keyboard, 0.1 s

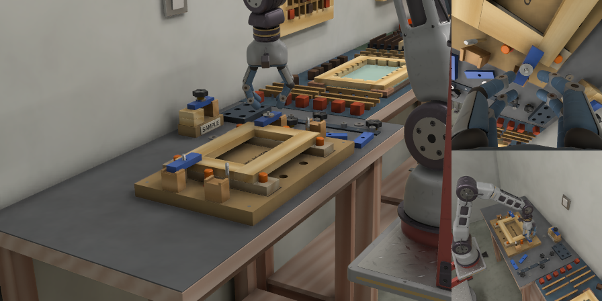R 79 449 1579, 1 99 12, -100 0 8, 35, tips 19 -25 147, 18 25 147, -18 25 146, -18 -25 146. Base. Camera 531, -2 34 94, 100 5 0

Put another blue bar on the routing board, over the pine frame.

> d19 r4 s2 e2 x1
